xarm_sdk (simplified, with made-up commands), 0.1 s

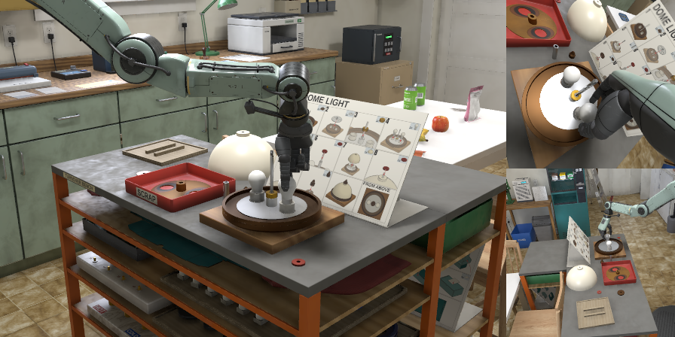R 675 -201 120, -13 -23 -96, 48 84 -26, 34, tips 19 20 149, 20 93 150, 8 53 89, -13 48 79. Base. Camera 148 -1456 606, 32 90 -31, 94 -33 -1
arm.set_servo_cartesian([675.5, -200.7, 119.7, -164.8, 0.2, 150.5])
arm.set_gripper_position(250)
arm.move_thumb(19.2, 19.8, 148.7)
arm.move_index(19.6, 92.9, 149.9)
arm.move_middle(8.1, 52.7, 89.4)
arm.move_ring(-13.3, 48.3, 79.2)
base.move(0.0, 0.0, 0.0)

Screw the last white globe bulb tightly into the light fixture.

arm.set_servo_cartesian([674.7, -200.4, 120.5, -165.3, -0.3, 165.5])
arm.set_gripper_position(200)
arm.move_thumb(19.2, 25.8, 148.7)
arm.move_index(19.6, 86.9, 149.9)
arm.move_middle(8.2, 52.7, 89.5)
arm.move_ring(-13.4, 48.6, 78.7)
